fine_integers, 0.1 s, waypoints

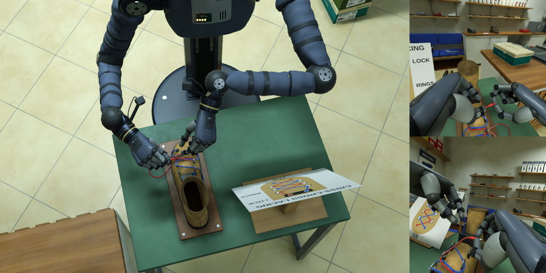R 526 -188 146, 38 69 -62, 78 12 62, 0, tips 18 37 107, 19 53 109, 6 45 65, -10 42 58, -22 41 52. L 504 -142 192, 18 -63 -76, -98 -11 -14, 5, tips 15 -33 124, 16 -61 125, 7 -44 74, -10 -40 66, -21 -39 60. Base. Camera 1085 -153 1589, -40 5 -92, 14 99 -1
52598,-18794,14592,-15291,-22969,-13422,0,1757,3672,10665,1918,5315,10868,639,4460,6466,-1021,4210,5769,-2155,4084,5226,50442,-14163,19173,19319,-18128,8422,481,1494,-3256,12446,1557,-6098,12540,667,-4377,7388,-968,-4018,6634,-2084,-3884,5957,0,0,0

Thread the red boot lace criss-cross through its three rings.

52599,-18796,14596,-15313,-23099,-13212,0,1796,4103,10449,1987,4856,10586,640,4462,6480,-1035,4217,5771,-2181,4179,5162,50886,-14974,18088,19319,-18121,8872,424,1501,-3272,12445,1537,-6113,12565,663,-4377,7355,-979,-4041,6575,-2139,-3882,5955,7,-1,5
